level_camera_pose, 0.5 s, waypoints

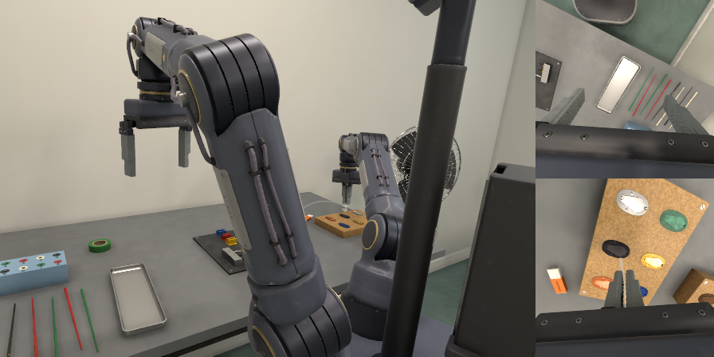R 334 411 1336, 4 99 -12, 85 -9 -52, 4. L -198 155 665, 0 100 0, -60 0 -80, 110. Base. Camera 1309, 2 25 97, 100 -6 0
R584603584504599488585491448004 L450539416500600500440500420110 B500500500

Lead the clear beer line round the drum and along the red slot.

R555602608521591537598480493000
